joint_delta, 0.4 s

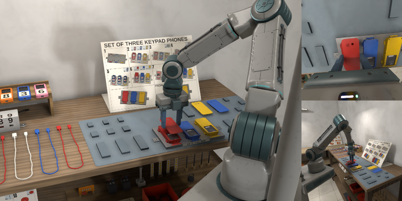R joints -107 -46 -113 125 -59 51 59, 438 -147 56, 0 -1 -100, -48 -88 1, 49. Torso joints 531. Base. Camera -242 778 716, 58 -68 -44, -76 -65 2

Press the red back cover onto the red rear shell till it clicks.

R482501491519488483532495 B500500500
